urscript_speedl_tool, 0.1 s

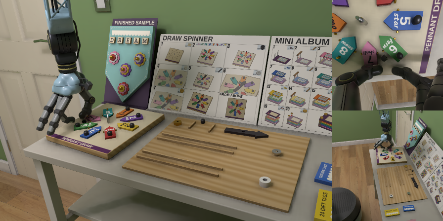R -354 457 1024, -2 100 -2, -61 -3 -79, 20, tips 0 -24 160, 30 125 157, 0 20 161, -30 124 157. Camera 495, -3 40 92, 100 8 0

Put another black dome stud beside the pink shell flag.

speedl(in_tool([0.005, 0.004, -0.076, 0.00, 0.00, 0.00]), a=5)
rq_move(209)
set_thumb([0.000, -0.013, 0.002])
set_index([0.000, 0.000, 0.000])
set_middle([0.000, 0.000, 0.000])
set_ring([0.000, 0.000, 0.000])
